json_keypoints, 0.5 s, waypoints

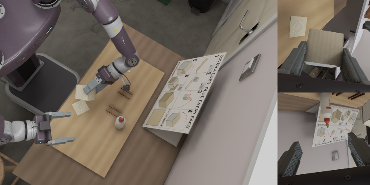R 472 -243 196, 70 60 -39, -67 74 -6, 88. L 453 -58 148, -36 -75 -56, -25 -50 83, 63. Base. Camera 661 -338 1136, -3 36 -93, 86 48 16
{"right": {"points": [388.0, -314.7, 242.9, 508.2, -283.0, 199.7, 435.9, -202.9, 192.7]}, "left": {"points": [496.3, 31.4, 214.3, 442.3, -79.0, 182.2, 463.1, -37.5, 112.8]}, "base": [0.0, 0.0, 0.000]}

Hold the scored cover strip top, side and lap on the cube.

{"right": {"points": [387.6, -315.6, 242.6, 508.3, -285.5, 199.6, 437.1, -204.4, 192.6]}, "left": {"points": [495.9, 1.9, 189.9, 471.7, -104.4, 127.4, 432.2, -50.8, 95.3]}, "base": [-0.1, 0.1, 0.000]}
